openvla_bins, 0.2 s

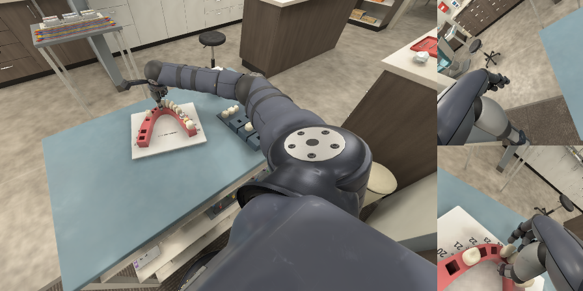R -259 -181 773, 0 62 78, -44 -70 56, 23, tips 15 20 124, 15 74 125, 6 42 72, -10 40 62, -21 39 58. L -470 163 194, 0 62 79, 78 49 -38, 96, tips 15 12 123, 21 -106 124, 4 -106 125, -13 -107 122, -28 -104 102. Base. Head -52 52. Camera 564, 0 -62 -79

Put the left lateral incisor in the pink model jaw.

128 127 127 128 128 128 63 128 128 128 128 128 128 128 129 129 128 128 129 128 128 128 128 128 128 128 128 128 255 128 128 128 128 128 128 128 128 128 128 128 128 128 128 128 128 128 128 128 128
